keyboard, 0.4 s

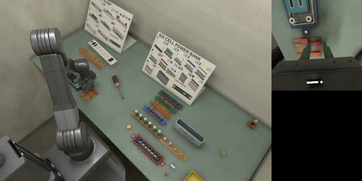R -296 1093 732, 0 100 0, 70 0 72, 36. Base. Camera 1944, 1 84 54, 100 -1 0

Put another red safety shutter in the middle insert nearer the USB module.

> f5
